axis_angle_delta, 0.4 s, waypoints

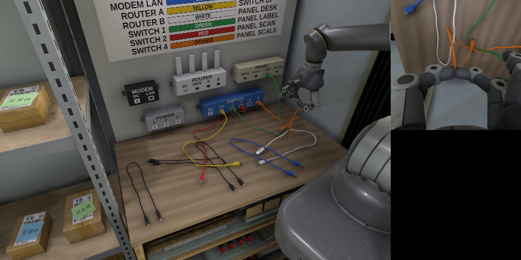R 477 -397 182, 4 -6 -100, 98 -19 5, 0, tips 0 -13 158, 30 94 176, 0 7 160, -30 95 176. Base. Camera 2 438 711, 68 -44 -59, -56 -82 -4

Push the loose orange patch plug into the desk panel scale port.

position: 0.0 0.0 0.0; rotation: -0.42 -0.57 0.70 0.1; thumb: 0.0 0.7 -0.5; index: 0.0 0.0 0.0; middle: 0.0 -1.2 -0.7; ring: 0.0 0.0 0.0
base: 0.0 0.0 0.0
